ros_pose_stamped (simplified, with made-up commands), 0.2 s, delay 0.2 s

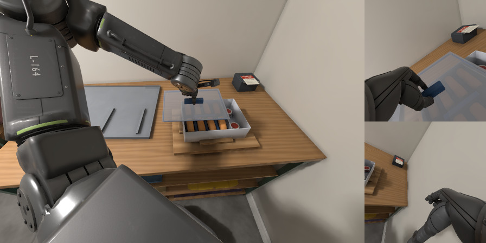R 399 -317 389, 0 0 -100, 100 0 0, 81, tips 13 -10 103, 18 89 104, 3 90 105, -11 90 102, -24 88 86. L 485 222 146, 14 -12 -98, -80 -59 -4, 5, tips 12 -25 104, 13 -49 105, 6 -38 52, -8 -36 47, -19 -35 42. Base. Head 33 48. Camera 119 42 468, 56 36 -75, 54 -84 0
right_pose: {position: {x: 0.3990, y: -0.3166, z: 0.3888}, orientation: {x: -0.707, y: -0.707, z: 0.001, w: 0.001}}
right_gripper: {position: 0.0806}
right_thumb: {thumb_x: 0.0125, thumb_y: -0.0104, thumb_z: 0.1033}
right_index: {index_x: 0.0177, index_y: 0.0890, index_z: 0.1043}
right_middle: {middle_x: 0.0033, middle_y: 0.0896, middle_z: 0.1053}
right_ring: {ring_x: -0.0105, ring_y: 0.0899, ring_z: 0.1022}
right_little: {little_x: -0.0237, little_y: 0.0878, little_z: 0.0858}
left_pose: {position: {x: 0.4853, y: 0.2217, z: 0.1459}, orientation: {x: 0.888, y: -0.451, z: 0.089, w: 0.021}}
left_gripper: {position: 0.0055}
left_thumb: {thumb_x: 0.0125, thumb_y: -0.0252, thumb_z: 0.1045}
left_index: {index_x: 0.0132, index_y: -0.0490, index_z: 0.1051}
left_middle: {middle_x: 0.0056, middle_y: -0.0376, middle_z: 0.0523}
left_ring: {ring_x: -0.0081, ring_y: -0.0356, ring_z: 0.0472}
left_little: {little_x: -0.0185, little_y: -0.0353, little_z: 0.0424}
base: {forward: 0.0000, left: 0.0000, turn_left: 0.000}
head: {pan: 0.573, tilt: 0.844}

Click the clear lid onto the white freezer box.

right_pose: {position: {x: 0.3987, y: -0.3175, z: 0.3888}, orientation: {x: -0.707, y: -0.707, z: 0.001, w: 0.001}}
left_pose: {position: {x: 0.5091, y: 0.1395, z: 0.1356}, orientation: {x: 0.892, y: -0.443, z: 0.078, w: 0.038}}
left_gripper: {position: 0.0000}
left_thumb: {thumb_x: 0.0144, thumb_y: -0.0372, thumb_z: 0.1005}
left_index: {index_x: 0.0153, index_y: -0.0390, index_z: 0.1011}
left_middle: {middle_x: 0.0056, middle_y: -0.0376, middle_z: 0.0522}
left_ring: {ring_x: -0.0082, ring_y: -0.0357, ring_z: 0.0471}
left_little: {little_x: -0.0182, little_y: -0.0353, little_z: 0.0423}
